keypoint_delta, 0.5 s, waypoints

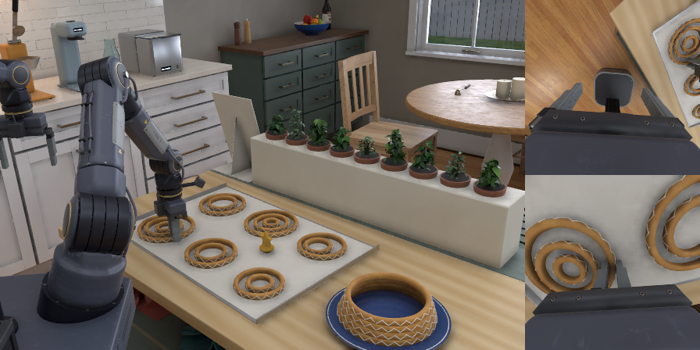R -275 711 1337, 1 100 0, 49 0 -87, 13. L -611 453 1277, 0 100 0, 100 0 8, 110. Base. Camera 728, -2 37 93, 100 4 0

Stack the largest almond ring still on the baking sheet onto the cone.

R504477495507500489494500512 L500500500 B500500500
